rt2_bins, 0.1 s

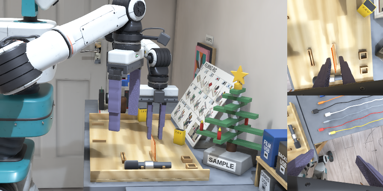R 330 -389 253, 0 0 -100, -42 -91 0, 128. L 470 -70 94, 0 0 -100, 100 -2 0, 25. Base. Camera 219 -1315 535, 16 96 -24, 99 -15 5

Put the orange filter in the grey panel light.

0 128 128 128 128 128 128 0 128 128 126 128 128 128 206 128 128 128
